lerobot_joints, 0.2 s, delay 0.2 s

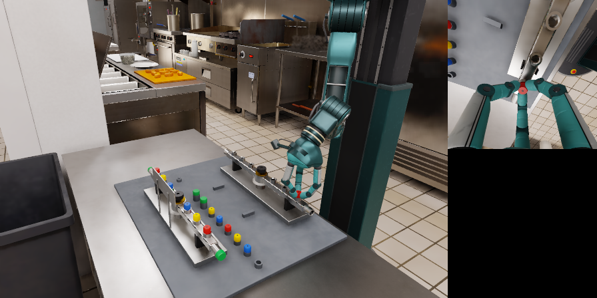R joints -43 6 117 -31 -90 -139, 392 204 103, 7 1 -100, -99 12 -7, 11, tips 0 -13 151, 13 7 151, -11 7 151. Torso joints 637. Base. Camera 937 762 571, -44 -80 -41, -88 48 0
{"j1.pos": -42.7, "j2.pos": 6.0, "j3.pos": 116.6, "j4.pos": -31.2, "j5.pos": -90.2, "j6.pos": -139.3, "grip.pos": 7, "thumb_x.pos": 0.0, "thumb_y.pos": -13.1, "thumb_z.pos": 150.9, "index_x.pos": 12.6, "index_y.pos": 7.3, "index_z.pos": 151.1, "middle_x.pos": -11.3, "middle_y.pos": 6.5, "middle_z.pos": 150.7, "t1.pos": 636.9, "forward.pos": 0.0, "left.pos": 0.0, "turn_left.pos": 0.0}

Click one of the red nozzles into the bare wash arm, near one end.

{"j1.pos": -42.7, "j2.pos": 6.1, "j3.pos": 116.3, "j4.pos": -31.1, "j5.pos": -90.4, "j6.pos": -139.4, "grip.pos": 22, "thumb_x.pos": 0.0, "thumb_y.pos": 17.0, "thumb_z.pos": 128.8, "index_x.pos": -25.5, "index_y.pos": -14.8, "index_z.pos": 115.9, "middle_x.pos": 25.6, "middle_y.pos": -14.4, "middle_z.pos": 115.7, "t1.pos": 636.0, "forward.pos": 0.0, "left.pos": 0.0, "turn_left.pos": 0.0}
